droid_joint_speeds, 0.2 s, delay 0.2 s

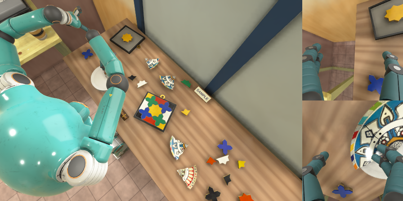R joints 111 -1 -71 52 81 -87 -133, 471 208 866, 6 3 -100, -88 -47 -6, 99, tips 0 -61 145, 12 59 146, -12 50 146. L joints 44 88 -10 118 -122 82 -65, 542 433 993, 61 24 -76, -13 -91 -40, 126, tips 0 75 145, 12 -74 147, -12 -74 147. Torso joints 425. Base. Camera 263 -365 1636, 23 23 -94, 66 -75 -3

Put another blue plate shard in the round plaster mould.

[0.01, 0.01, 0.01, 0.02, 0.01, -0.02, 0.01, 0.23, 0.000, 0.000, 0.000, 0.000, 0.000, 0.000, 0.000, 0.000, 0.000, 0.00, 0.00, 0.00, 0.00, 0.00, 0.00, 0.00, 0.00, 0.000, 0.000, 0.000, 0.000, 0.000, 0.000, 0.000, 0.000, 0.000, 0.000, 0.000, 0.000, 0.00]
